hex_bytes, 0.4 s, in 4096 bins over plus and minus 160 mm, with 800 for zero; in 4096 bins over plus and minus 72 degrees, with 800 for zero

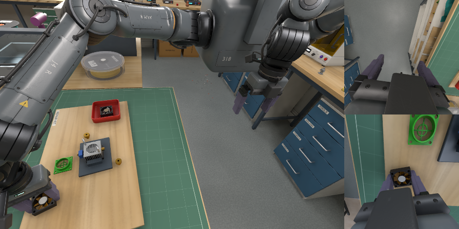R -314 497 149, 0 100 0, 85 0 53, 49. L 286 339 395, 0 100 0, -99 0 -15, 94. Base. Camera 520, 5 70 71, 100 -7 0

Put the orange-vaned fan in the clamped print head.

80C81A6B57FF80081D95C800800800800800800000800800800
